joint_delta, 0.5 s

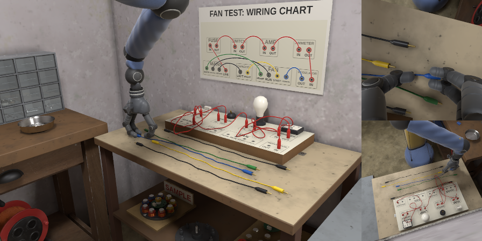R joints 77 13 -109 76 -67 -8 61, 794 -1 6, 1 -3 -100, -4 100 -3, 30, tips 0 -27 159, 15 26 160, -15 26 160. Torso joints 921. Base. Camera -93 -909 496, 75 58 -32, 60 -80 -4

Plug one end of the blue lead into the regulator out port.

R530520503566497495439499t500501500i500499500m500500500 B500500500
